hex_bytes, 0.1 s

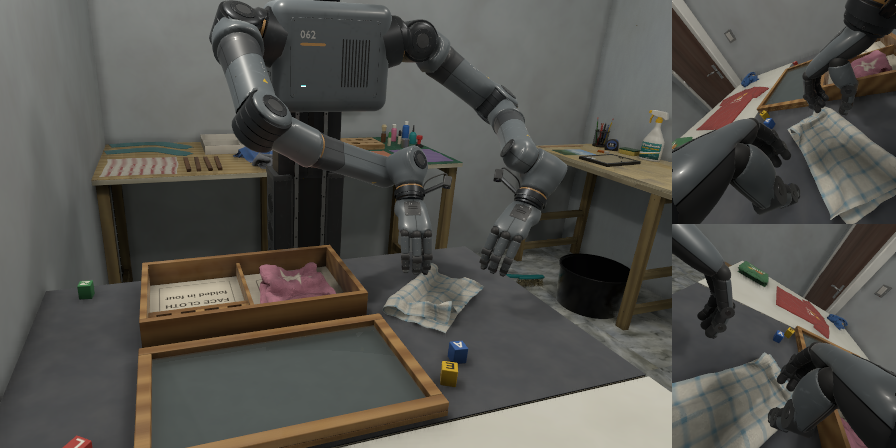R 197 454 978, 7 100 -4, -5 -4 -100, 34, tips 16 21 124, 26 72 125, 6 72 124, -15 73 121. L 353 442 975, -17 98 7, 54 3 84, 34, tips 17 -21 123, 26 -72 124, 6 -72 125, -15 -73 121. Base. Camera 541, 1 36 93, 100 -4 0

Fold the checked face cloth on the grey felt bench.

7EE7C680F8087FD80FA5580080080080080080080080080080080080083A7838277ED7E28CEA46800800800800800800800800800800800800800800800
